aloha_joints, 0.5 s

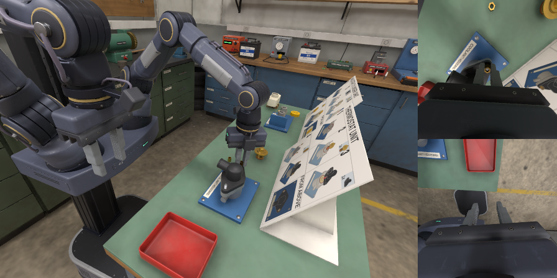R joints 5 2 8 105 -21 75 9, 372 -272 244, 0 0 -100, 0 -100 0, 40. L joints -31 59 -22 63 0 66 138, 581 25 93, 0 0 -100, 87 48 0, 12. Torso joints 530. Camera 642 -484 493, -28 80 -54, 93 36 6
[-0.544, 1.036, -0.376, 1.105, -0.007, 1.146, 2.407, 0.11, 0.079, 0.033, 0.137, 1.837, -0.370, 1.309, 0.161, 0.37, 0.530]

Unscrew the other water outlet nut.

[-0.536, 1.032, -0.357, 1.104, -0.025, 1.150, 2.327, 0.25, 0.079, 0.034, 0.137, 1.837, -0.370, 1.308, 0.161, 0.37, 0.530]
